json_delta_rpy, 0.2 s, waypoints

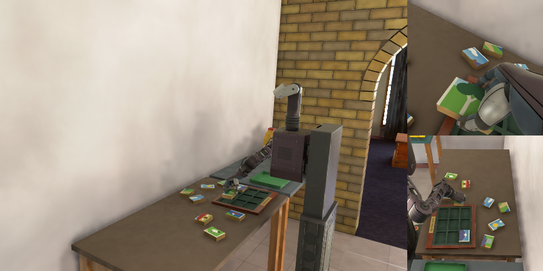R 385 -69 87, -8 35 -93, 100 3 -7, 36, tips 13 7 104, 13 73 105, 5 38 53, -8 35 47, -18 35 43. Base. Camera -388 1450 767, 52 -83 -21, -84 -54 3

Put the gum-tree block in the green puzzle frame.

{"arm": {"position": {"x": -20.5, "y": -34.9, "z": -12.2}, "rotation": {"roll": -0.7, "pitch": 0.7, "yaw": 0.5}, "grip": 0.25, "thumb": {"thumb_x": 0.7, "thumb_y": 12.7, "thumb_z": -0.9}, "index": {"index_x": 0.8, "index_y": -12.3, "index_z": -0.7}, "middle": {"middle_x": 0.0, "middle_y": 0.0, "middle_z": -0.1}, "ring": {"ring_x": -0.1, "ring_y": 0.2, "ring_z": -0.1}, "little": {"little_x": 0.3, "little_y": 0.0, "little_z": -0.1}}, "base": {"forward": 0.0, "left": -0.1, "turn_left": 0.0}}
